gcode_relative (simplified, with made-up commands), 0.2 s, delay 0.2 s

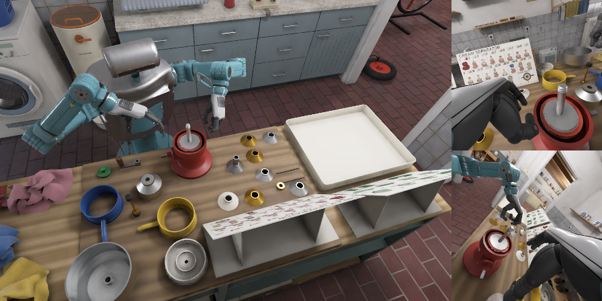R 558 -121 1095, 11 13 -99, 64 75 17, 96, tips 15 -12 123, 21 106 124, 4 106 125. L 608 100 1009, -12 -47 -88, -98 18 4, 11, tips 17 -29 106, 18 -65 107, 7 -43 74. Base. Camera 1196 -289 1767, -47 40 -79, 60 80 4

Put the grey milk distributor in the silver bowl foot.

T2 G91 G1 X30.9 Y19.0 Z-21.7 A7.6 B-1.8 C-0.3 S10.7
